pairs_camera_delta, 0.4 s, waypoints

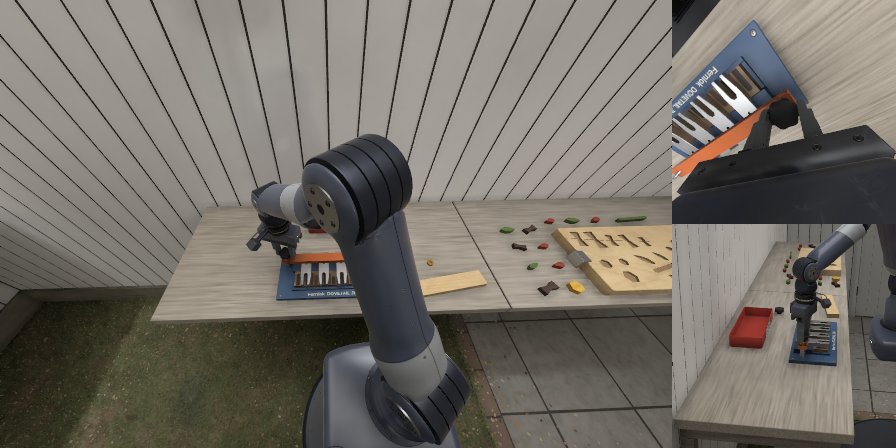R -157 89 700, 0 66 75, -96 -21 19, 38. Base. Camera 673, 0 -66 -75

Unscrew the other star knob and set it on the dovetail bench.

position x=-1 y=+1 z=-1 rotation rx=+0.0 ry=-28.9 rz=-32.6 grip=-10 | base forward=+0 left=+0 turn_left=+0.0
